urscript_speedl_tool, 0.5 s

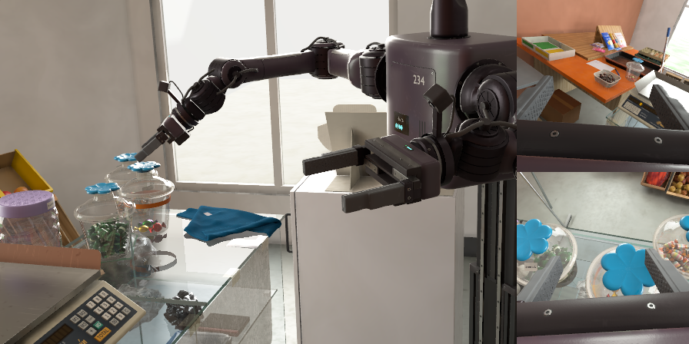R -303 421 1797, -80 61 2, 2 0 100, 94. L 74 262 891, -95 7 -31, -32 -13 94, 110. Base. Camera 638, -2 26 96, 100 6 0

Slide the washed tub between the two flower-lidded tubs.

speedl(in_tool([-0.015, 0.058, -0.028, 0.04, 0.00, -0.04]), a=5) # right
rq_move(37) # right
speedl(in_tool([0.000, 0.000, 0.002, 0.00, 0.00, 0.00]), a=5) # left
rq_move(0) # left
set_base([0.000, 0.000, 0.000])
